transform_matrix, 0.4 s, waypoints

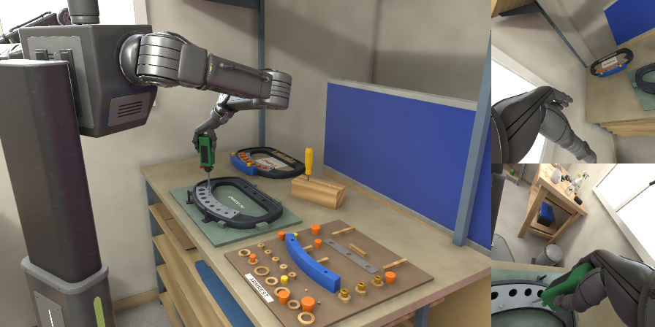R 460 7 217, 5 3 -100, -37 93 1, 36, tips 19 11 105, 17 61 106, 3 59 105, -11 58 101, -23 53 92. L 383 402 488, 0 0 -100, -100 0 0, 81, tips 13 10 103, 18 -89 104, 3 -90 105, -11 -90 102, -24 -88 86. Base. Camera -530 -805 609, 79 52 -33, 54 -84 -2
right matrix: -0.927 -0.371 0.048 0.460 -0.370 0.928 0.035 0.007 -0.057 0.015 -0.998 0.217; gripper: 0.036; thumb: 0.019 0.011 0.105; index: 0.017 0.061 0.106; middle: 0.003 0.059 0.105; ring: -0.011 0.058 0.101; little: -0.023 0.053 0.092
left matrix: 0.001 -1.000 0.005 0.383 -1.000 -0.001 -0.003 0.402 0.003 -0.005 -1.000 0.488; gripper: 0.081; thumb: 0.013 0.010 0.103; index: 0.018 -0.089 0.104; middle: 0.003 -0.090 0.105; ring: -0.011 -0.090 0.102; little: -0.024 -0.088 0.086
base: 0.000 0.000 0.000

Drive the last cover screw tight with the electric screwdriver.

right matrix: -0.924 -0.380 0.048 0.460 -0.378 0.925 0.033 0.007 -0.057 0.013 -0.998 0.219; gripper: 0.021; thumb: 0.014 0.031 0.102; index: 0.016 0.046 0.102; middle: 0.003 0.052 0.103; little: -0.023 0.054 0.092
left matrix: 0.000 -1.000 -0.001 0.383 -1.000 0.000 -0.001 0.402 0.001 0.001 -1.000 0.488
